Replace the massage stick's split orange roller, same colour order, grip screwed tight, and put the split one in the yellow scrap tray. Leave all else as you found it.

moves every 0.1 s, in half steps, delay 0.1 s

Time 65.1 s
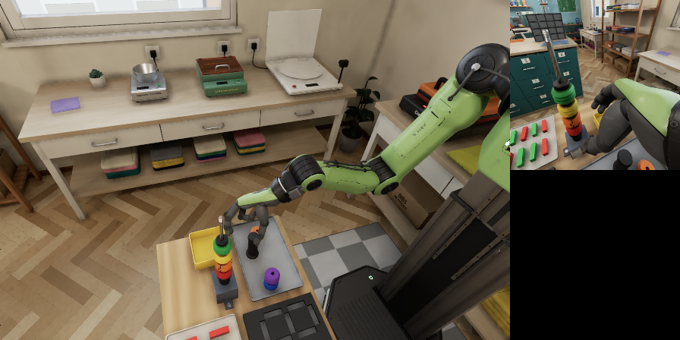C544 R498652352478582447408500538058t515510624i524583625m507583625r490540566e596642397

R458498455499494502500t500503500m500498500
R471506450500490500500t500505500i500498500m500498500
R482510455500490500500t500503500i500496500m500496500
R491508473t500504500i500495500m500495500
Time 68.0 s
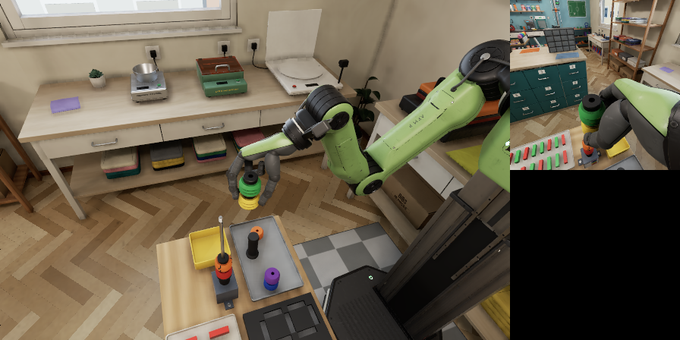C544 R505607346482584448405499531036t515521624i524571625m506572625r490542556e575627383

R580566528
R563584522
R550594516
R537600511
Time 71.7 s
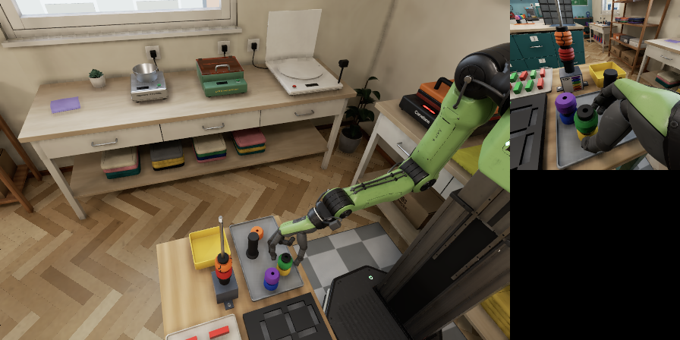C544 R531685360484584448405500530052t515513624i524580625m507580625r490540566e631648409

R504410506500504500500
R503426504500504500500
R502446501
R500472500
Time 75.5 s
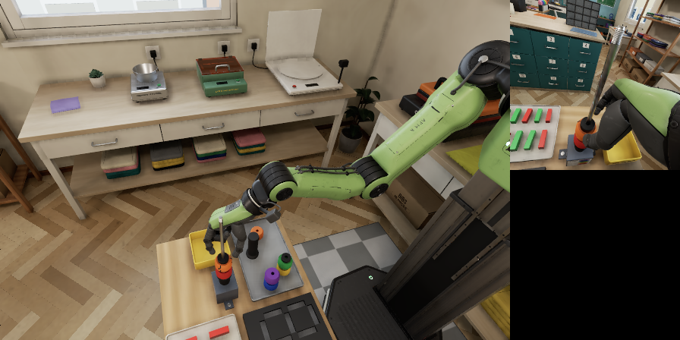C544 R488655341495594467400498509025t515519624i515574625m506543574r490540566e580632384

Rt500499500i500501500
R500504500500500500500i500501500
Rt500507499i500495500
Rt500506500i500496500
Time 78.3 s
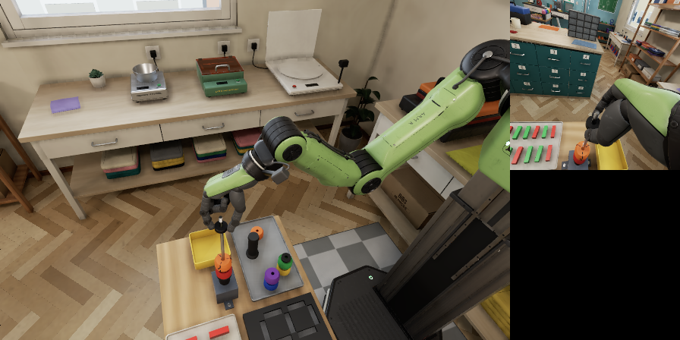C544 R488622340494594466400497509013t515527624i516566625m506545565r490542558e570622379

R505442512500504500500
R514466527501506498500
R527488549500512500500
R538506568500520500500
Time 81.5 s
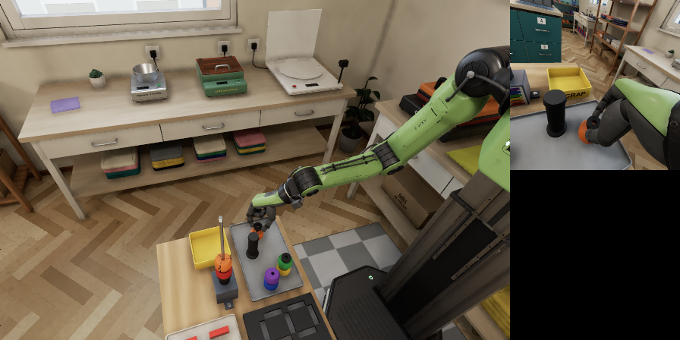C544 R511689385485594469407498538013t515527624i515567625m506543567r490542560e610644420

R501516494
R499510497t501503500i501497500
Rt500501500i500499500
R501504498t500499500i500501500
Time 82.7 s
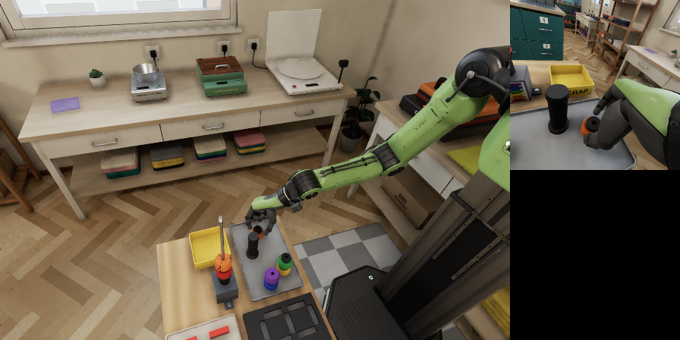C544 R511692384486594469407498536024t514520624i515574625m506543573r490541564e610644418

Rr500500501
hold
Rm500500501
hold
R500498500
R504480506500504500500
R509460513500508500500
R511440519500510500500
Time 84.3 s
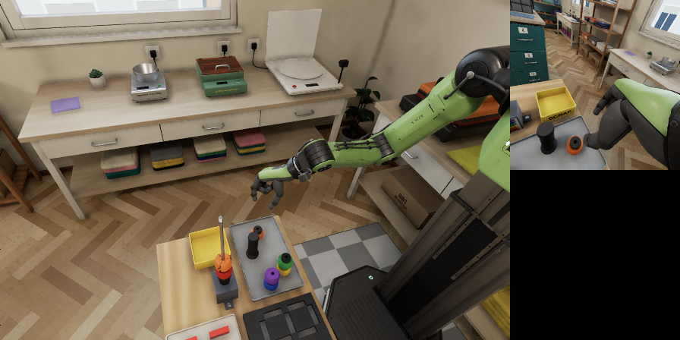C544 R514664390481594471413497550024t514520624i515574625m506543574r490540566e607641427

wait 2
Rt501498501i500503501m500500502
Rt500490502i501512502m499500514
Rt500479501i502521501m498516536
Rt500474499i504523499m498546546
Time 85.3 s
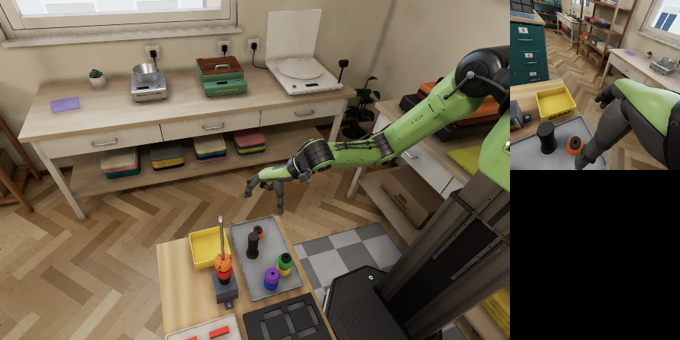C544 R514664390481594471413497550096t515488623i523605624m505600625r490540566e607641427

R500502496t500501500i501497501m501498500
R493500483498498499500t500509501i500487501m500489499
R479496465496496500500t500516501m500489499
R465494445492494503500t500515501i500491499m500488500
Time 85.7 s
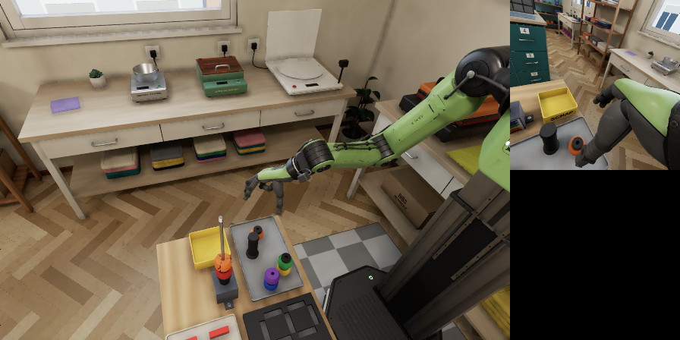C544 R512664388481594470413498549087t515494624i523595626m506597625r490540566e607641426

R456490427489492504500t499513500i500491499m500487500
R451488418489490504500t499506500i500490500m500489500
R450488417489490504500t500506500i500495500m500495500
R450488417488490505500t500502500m500499500
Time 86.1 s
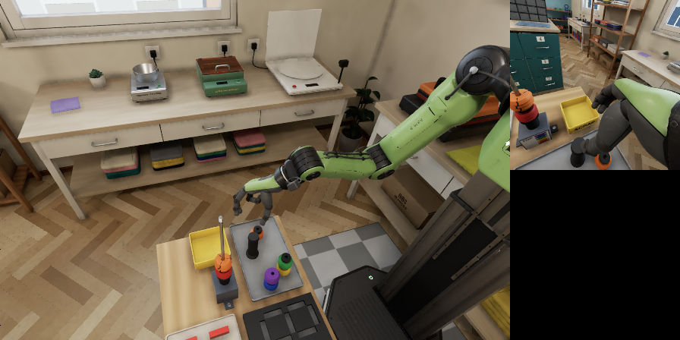C544 R503661372482591462410500543060t515509624i523584625m506583625r490540566e600642413

R452490416488490505500t500507500i500498500m500498500r500500499
R459494421491490505500t500499500i500499500m500500501r500500501
R468500430495490502500t500504500i500496500m500497500r500500499
R475506438497488501500t500502500i500496500m500497500r500500501
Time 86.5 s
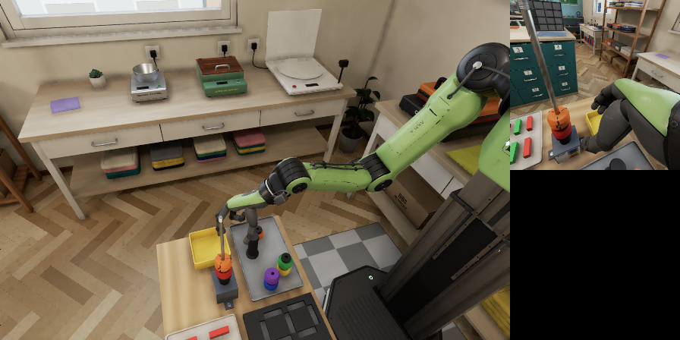C544 R493659355483587454407500536055t515512625i523582625m506582626r490540566e591640398

R479508443499488502500t500505500i500498500r500500499
R484510447499488502500t500500499i500499500r500500501
R487512454500490500500t500500499i500499500
R491508469500494500500t500499500
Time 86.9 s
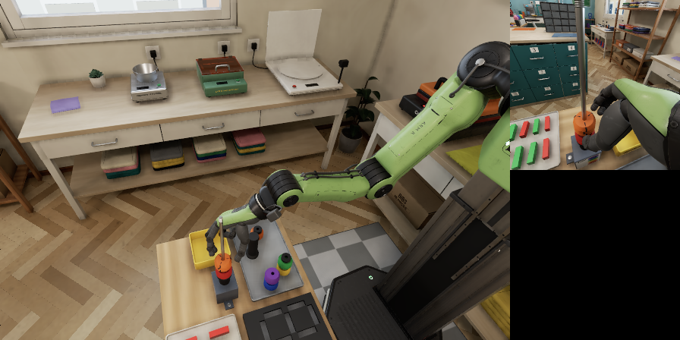C544 R489660343486587452404500527048t515516624i523579625m506579625r490540566e587637389

R495504487
hold
Rt500502500i500498500m500498500
Rt500505500i500495500m500495500
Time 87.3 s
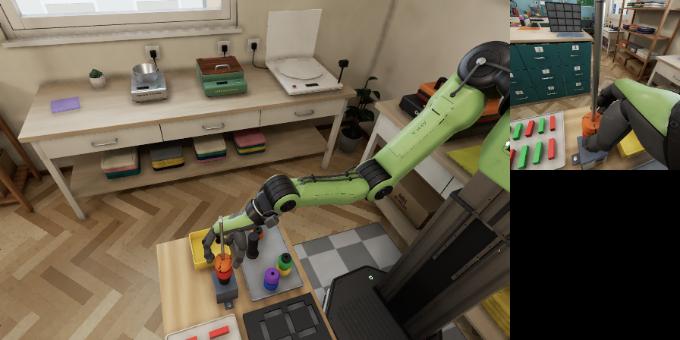C544 R488661340487587452403500525049t515515624i523578625m506579625r490540566e585635386

Rm500495500
Rt500504500i500495500m500495500
Rt500504500i500495500m500495500
Rt500499500i500495500m500499500
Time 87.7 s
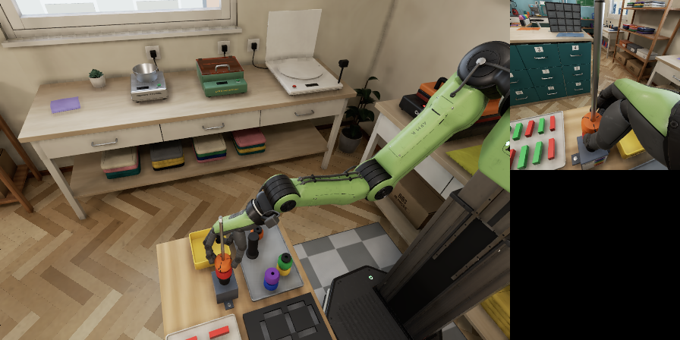C544 R488661340487587452403500525039t515519624i523573625m506573626r490540566e585635386

Rt500502500i500499500m500499500
Rt501508499i500498499m500497499r500500498
R501502498t501514498i499495499m500494498r500500497
Rt501515497i499494499m500493498r500500497
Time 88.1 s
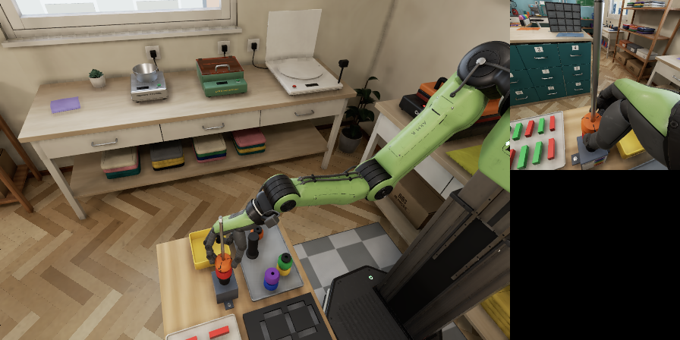C544 R488661340487587452403500525037t515520624i524571625m506572626r490540565e585635386

Rt501515497i499492499m500492498r500500497
Rr500500497
Rr500500497
Ri499492498r500500497
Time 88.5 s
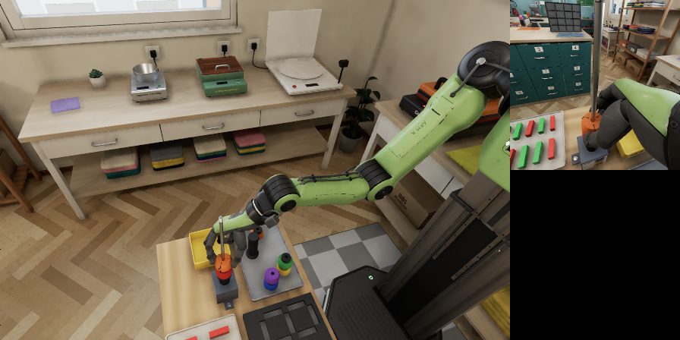C544 R488661340487587452403500525036t515521624i524571626m506572625r490540561e585635386

hold
Rr500501497
R500484500
R500460500
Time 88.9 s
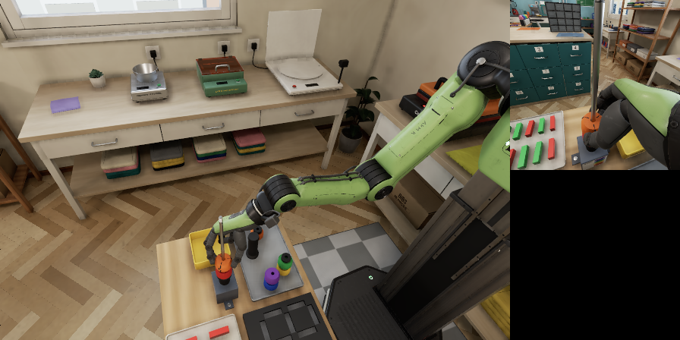C544 R488661340487587452403500525035t515521624i523571625m506572625r490541558e585635386

R500436500r500501499
R501424498
R499418497
R498416499
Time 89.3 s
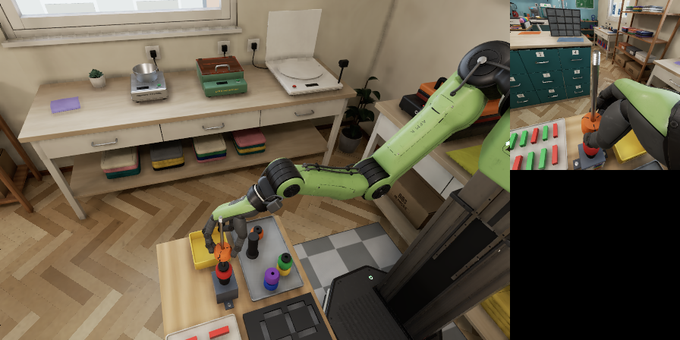C544 R488646340487587452403500526035t515521624i523571625m506572625r490542556e583634385

R500416500500502500500
R501418498
R501418498
R501416498
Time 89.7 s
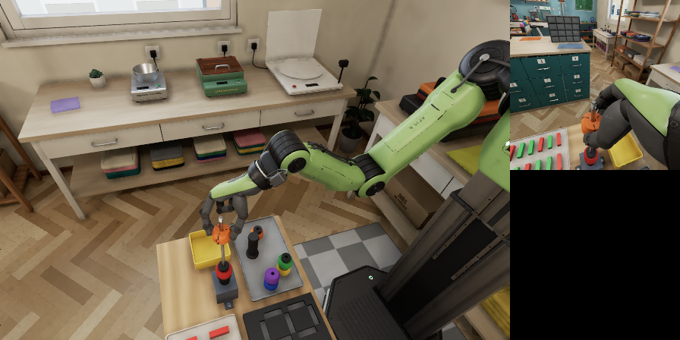C544 R488628340487587452404500527035t515521624i523571625m506571625r490542556e577629383

R501418498
R498420499
R497434505500502500500
R492452516500506500500
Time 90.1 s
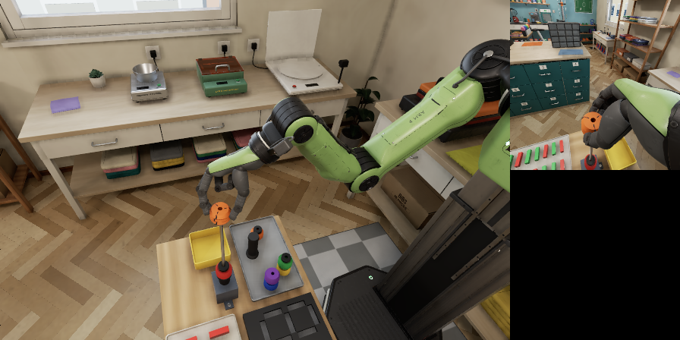C544 R488610340486587452404500527035t515521624i523571625m506571625r490542556e569621380

R483478539500512500500
R473498560500520500500
R466518577500524500500
R462532586500526500500
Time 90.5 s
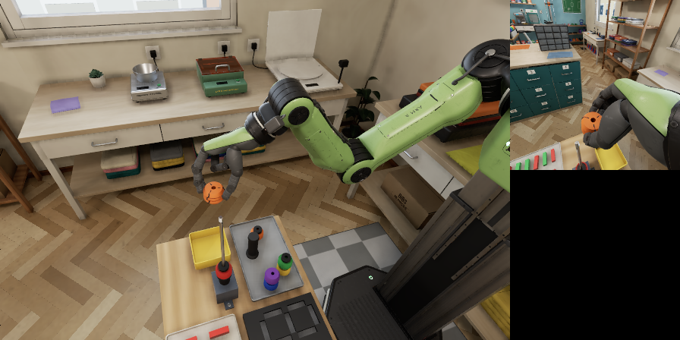C544 R483606350481587453407500537035t515521624i523571625m506571625r490542556e565617384

R465554579500524500500
R471574564500520500500
R481592542500512500500
R491604522
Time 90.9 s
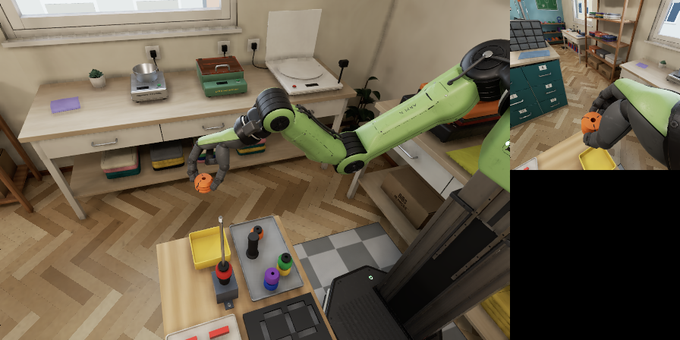C544 R476621366474587457415500552035t515521624i523571625m506571625r490542556e568622397

R497610510
R500610504500498500500
R500610500500496500500
R501610498500494500500
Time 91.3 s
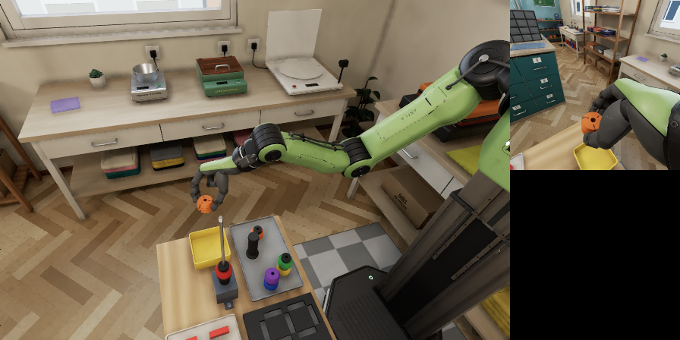C544 R476642367475587457414501552035t515521624i523571625m506571625r490542556e574628400

R501610498
R500610500499496502500
R500608500499494502500
R500608500502494501500
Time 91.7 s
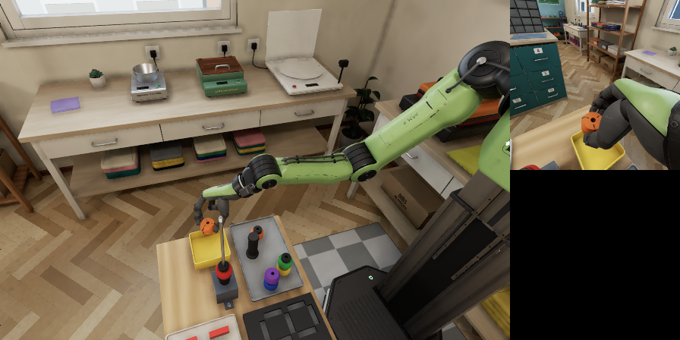C544 R476665367476586456412500548035t515521624i523571625m506571625r490542556e579632400

R500592500
R500570500500498500500
R500540500
R500516500
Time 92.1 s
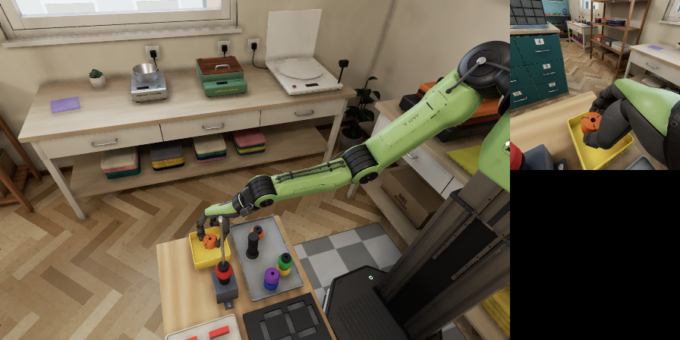C544 R476683367477587455411500546035t515521624i523571625m506571625r490542556e580633398

hold
hold
hold
hold
R498524499500498500500
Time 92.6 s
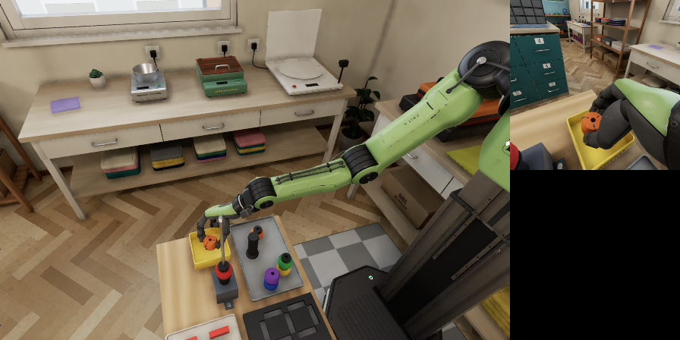C544 R476684367477587455411500546035t515521624i523571625m506571625r490542556e579633398

R498546499
R499556497500498500500
R497552496500498500500
R498538499
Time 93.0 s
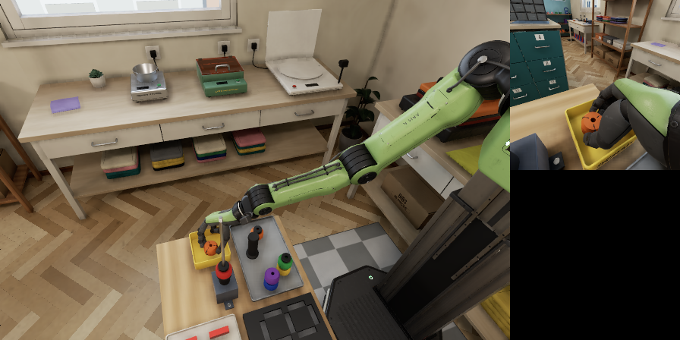C544 R476692367478587455410500544035t515521624i523571625m506571625r490542556e577631396

R500522500t500511498i500494499m500494498r500501500
R500512500t500504500i500498500m500498500r500501500
Rt500499500i500501500m500501500r500499500
Rt500498500i499502500m500502500r500499500
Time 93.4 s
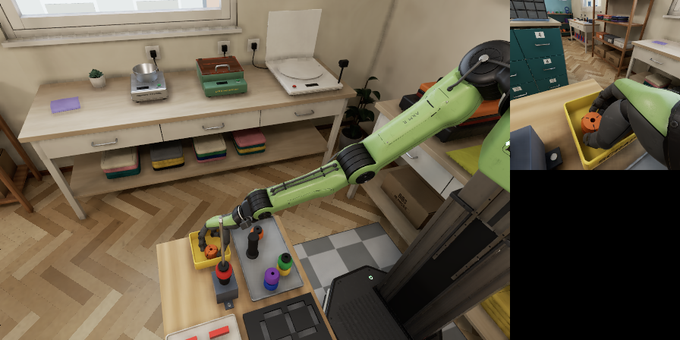C544 R476696367478586455410500544037t515520625i524571626m506572626r490543556e575629395

Rt500497500i500503500m500503500
Rt500496500i500504500m500504500
Ri500505500m500505500r500499504
Rr500499505
Rr500499506
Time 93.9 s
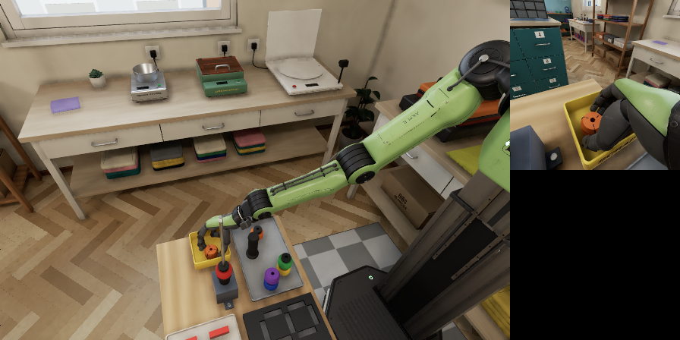C544 R476696367478587455410500544047t515515625i524577626m506578626r490541559e575629395

Rr500499505
Rr500499504
Rt500501500
hold
Rr500500501
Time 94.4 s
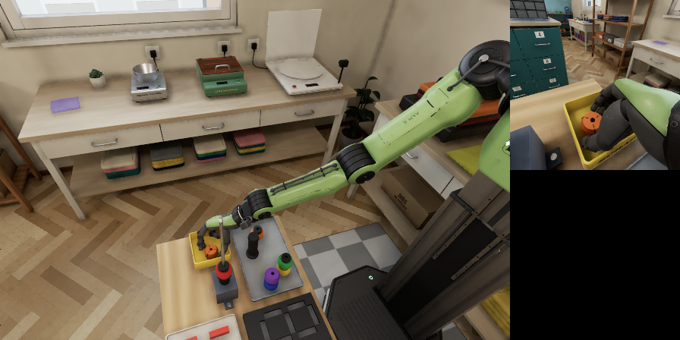C544 R476696367478587455410500544048t515516625i523578626m506579626r490540566e575629395

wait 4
R496504498
hold
hold
hold
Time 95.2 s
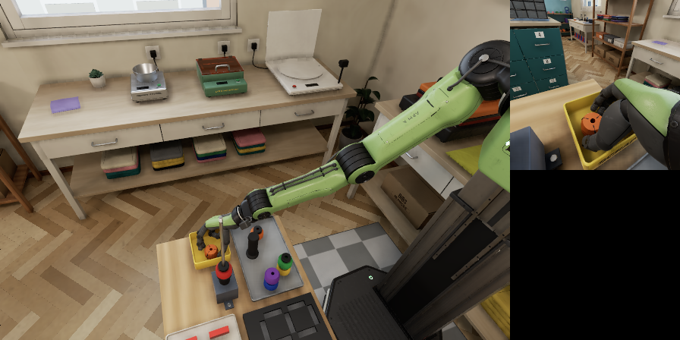C544 R475696367478587455410500544048t515516625i523578626m506579626r490540566e574629394

R501476498t500496500i500504500m500503500
R500444500500502500500t500495500i500505500m500504500
R502416505500504500500
R508402511500506500500
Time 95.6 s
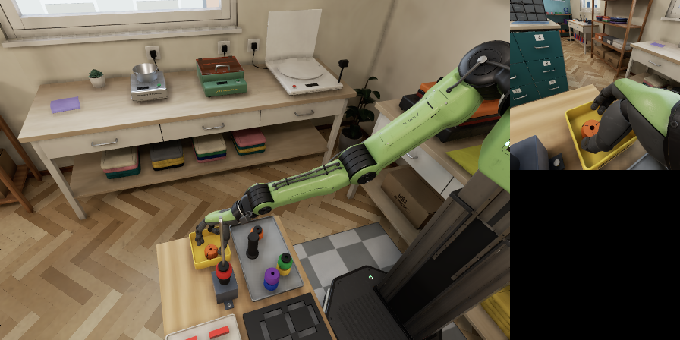C544 R475688367478587455411500545055t515512625i523582626m506582626r490540566e577631396

R518406518500508500500
R525420521500508500500
R530444520503504504500
R536466518504498506500
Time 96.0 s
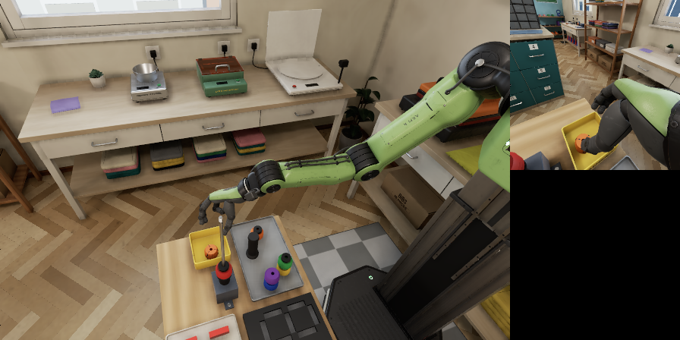C544 R480668373474587457413499550057t515511625i524583626m506583626r490540566e585636405

R556484528500502504500
R579492539496510504500
R598500546492512503500
R602506546490512502500
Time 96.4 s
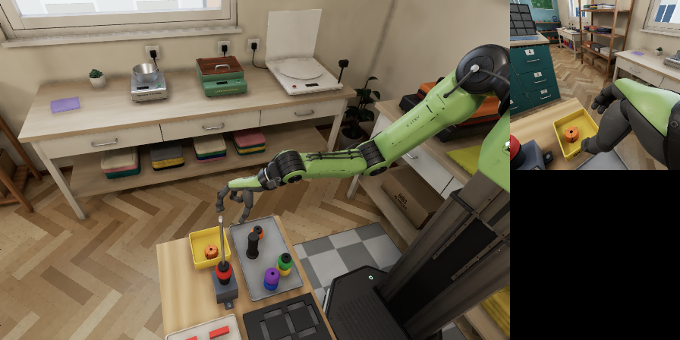C544 R496665381469585457416497555057t515511625i524583626m506583626r490540566e599641418

R590522540490508502500
R573542532490504502500
R552566521494498499500
R532584511498494499500
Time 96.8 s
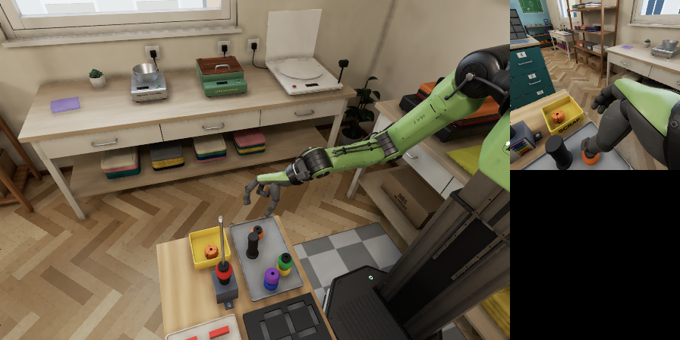C544 R511670389466582453419500558057t515511625i524583626m506583626r490540566e612641430

R515582505500492500500
R504566500500494500500
R502538496
hold
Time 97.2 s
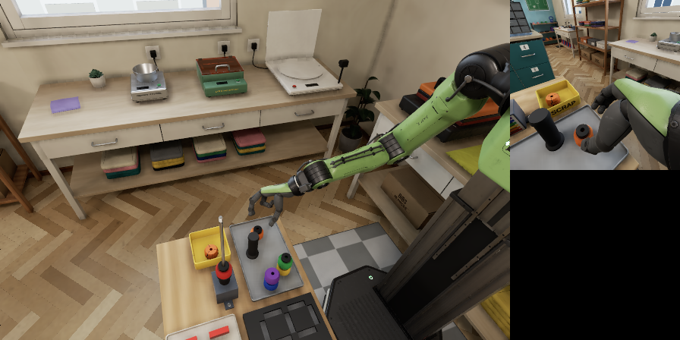C544 R514685390469582452416500554057t515511625i523583626m506583626r490540566e618642430

R501504498
hold
R499506497t500502500m500499500
R495526488500496500500t500501500i500499500
R490546479500494500500t500502500i500497500m500498500
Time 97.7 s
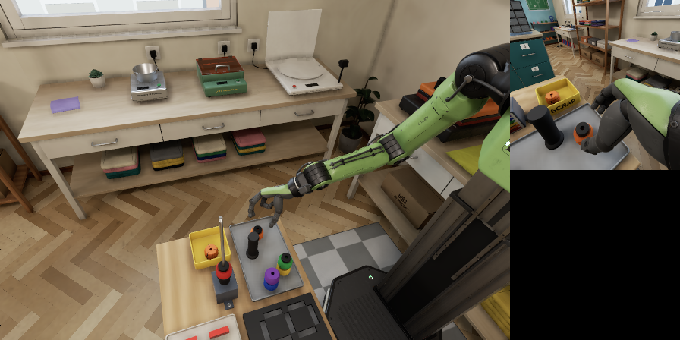C544 R514686390469582451416500554056t515512625i524583626m506582626r490540566e618643428

R487552476500494500500t500505500i500498500m500498500
R488546479500494500500t500503500i500498500m500496500
R494530486t500504500i500495500m500494500
R498514495t500504500m500494500
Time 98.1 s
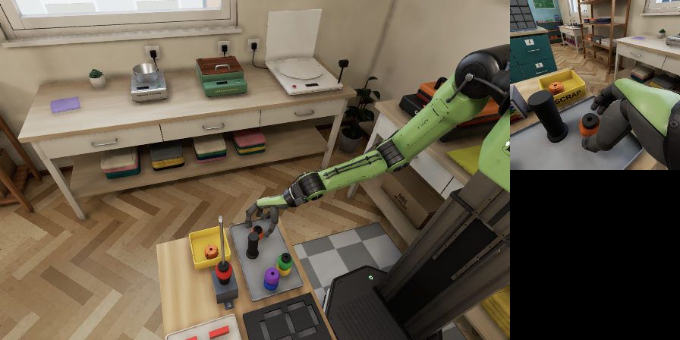C544 R511696385471582450413500550049t515515625i523580626m506579626r490540566e615645422

Rt500504500i500495500m500494500
Rt500504500i500494500m500494500
R501504498t500504500i500494500m500494500
Rt500500499i500494500m500500499
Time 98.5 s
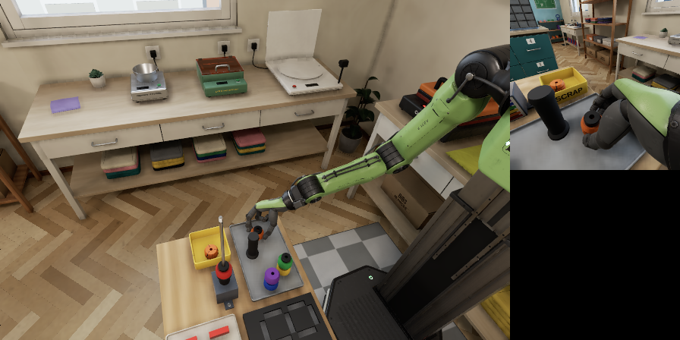C544 R511697385471582450413500550039t515519625i523573626m506572626r490540566e615645422

Rt500502499i500499499m500498499
Rt500508499i500497499m500496499r500500499
Rt501514498i500496499m500493498r500500497
Rt501513498
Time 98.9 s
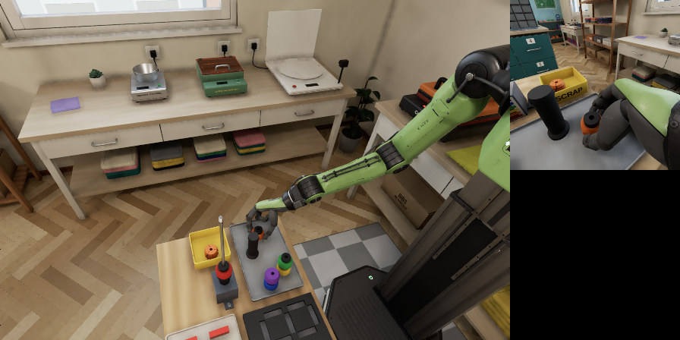C544 R511697385471582450413500550038t515518624i524571625m506571625r490540566e615645422

R503502499i499495499r500500497
Rt500511498r500500497
Rr500500497
hold
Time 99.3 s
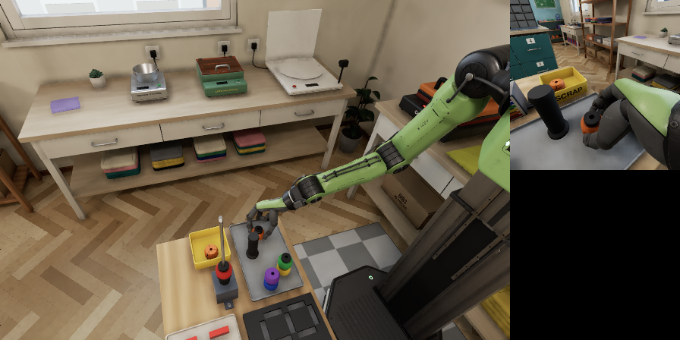C544 R512697385471582450413500550036t515520624i524571625m506571625r490540562e615645422

Rr500501497
hold
R501490498503500499500
R499468497505500498500r500501498
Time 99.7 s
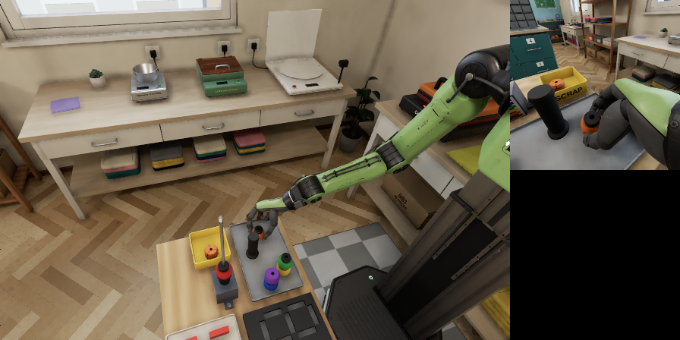C544 R512696385472582450413500550036t515520624i524571625m506571625r490541558e615645422

R500440496505502498500
R502414496503506499500
R502398496501508498500r500502499
R502394496500510500500t501513498i500494499m500493498
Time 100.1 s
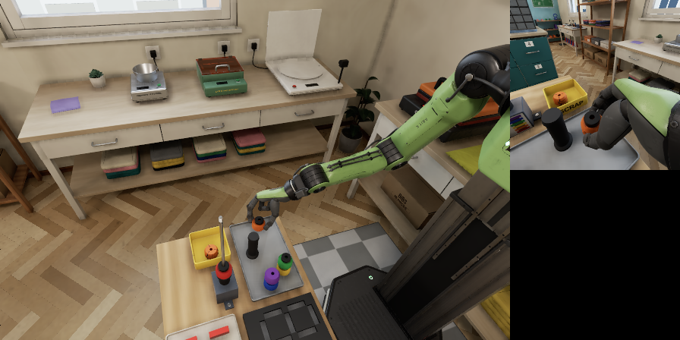C544 R511681385471584453415500552036t515520624i524571625m506571625r490542556e615644425

R499392493500510500500t501514498m500492498
R497392487500510500500t501516497i499493498m499491497
R493394479500508500500
R488396470500506500500i499493499
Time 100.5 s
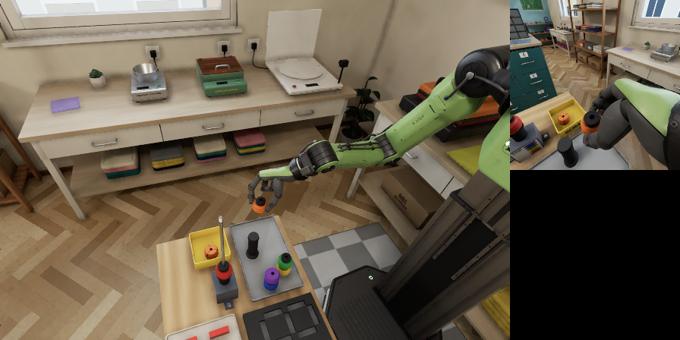C544 R511657384468584456419500559036t515520624i524570625m506571625r490544556e610642427

R486398464
R483398463
R481400462500498500500
R479400461500496500500
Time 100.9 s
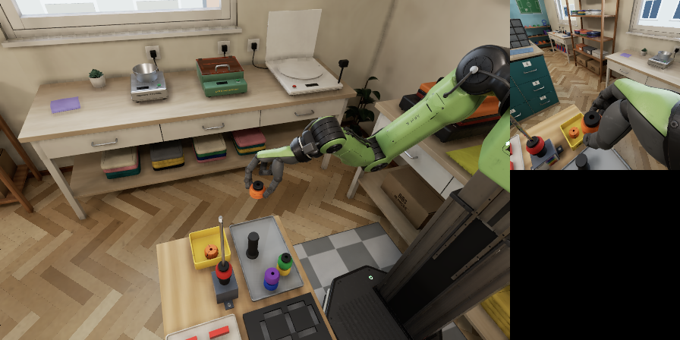C544 R507634377467584456420500560036t515520624i524570626m506570625r490544556e596640418

R477404453500490500500
R470412443500486500500
R463428430500480500500
R456446418500476500500
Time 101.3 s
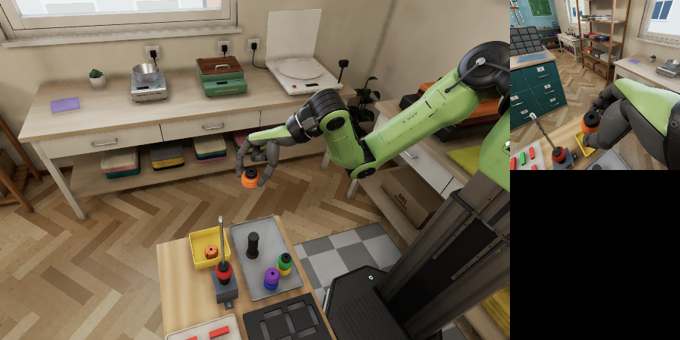C544 R502614366471584453415500553036t515520624i524570626m506570625r490544556e580633403

R453468410500474500500
R452486407500474500500
R456500418499478502500
R467510437499486502500
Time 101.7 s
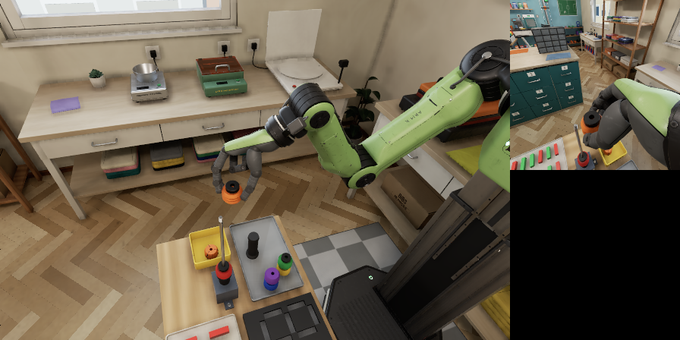C544 R492607347481584449407500536036t515520624i524570626m506570625r490544556e571624386

R479514461499492502500
R492510485
R499504497500500500500
hold
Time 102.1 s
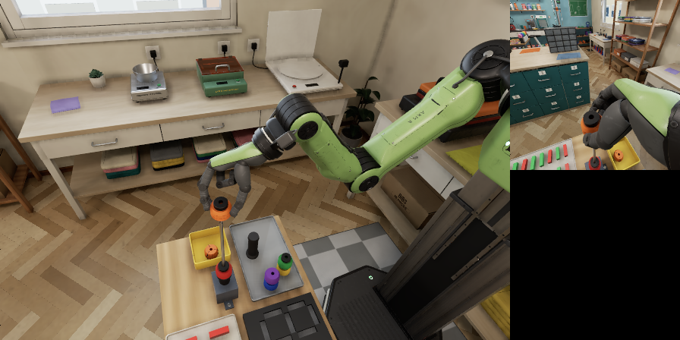C544 R488609340483584448405500531036t515520624i524570626m506570625r490544556e570621380

hold
R499510502493506501500
R501514503488510501500
R503516504
